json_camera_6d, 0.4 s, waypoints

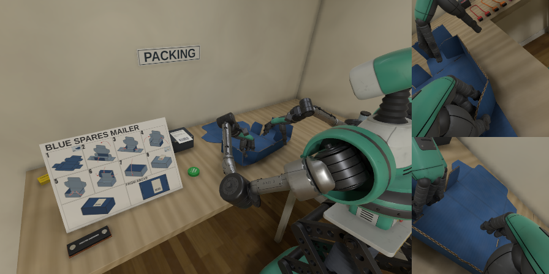R 341 4 1072, -3 86 52, -65 -41 64, 96, tips 16 -12 123, 21 105 125, 4 106 125, -12 107 121, -28 104 102. L 192 85 1031, 6 91 40, -84 26 -48, 9, tips 19 -43 122, 21 -86 129, 4 -49 125, -13 -71 121, -28 -84 110. Base. Camera 1456, 3 -85 -52
{"right": {"position": [0.341, 0.004, 1.072], "rotation": [-0.761, 0.317, -0.567, -0.649, -0.410, 0.641], "gripper": 0.096, "thumb": [0.016, -0.012, 0.123], "index": [0.021, 0.105, 0.125], "middle": [0.004, 0.106, 0.125], "ring": [-0.012, 0.107, 0.121], "little": [-0.028, 0.104, 0.102]}, "left": {"position": [0.192, 0.085, 1.031], "rotation": [0.540, 0.309, -0.783, -0.840, 0.262, -0.476], "gripper": 0.009, "thumb": [0.019, -0.043, 0.122], "index": [0.021, -0.086, 0.129], "middle": [0.004, -0.049, 0.125], "ring": [-0.013, -0.071, 0.121], "little": [-0.028, -0.084, 0.110]}, "base": [0.000, 0.000, 0.000]}

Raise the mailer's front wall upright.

{"right": {"position": [0.341, 0.004, 1.072], "rotation": [-0.761, 0.317, -0.567, -0.649, -0.410, 0.641], "gripper": 0.096, "thumb": [0.016, -0.012, 0.123], "index": [0.021, 0.106, 0.124], "middle": [0.004, 0.107, 0.125], "ring": [-0.012, 0.107, 0.121], "little": [-0.028, 0.104, 0.103]}, "left": {"position": [0.189, 0.089, 1.027], "rotation": [0.530, 0.304, -0.791, -0.846, 0.253, -0.470], "gripper": 0.000, "thumb": [0.009, -0.054, 0.116], "index": [0.021, -0.087, 0.129], "middle": [0.005, -0.035, 0.115], "ring": [-0.013, -0.071, 0.121], "little": [-0.028, -0.085, 0.109]}, "base": [0.004, -0.009, 0.012]}
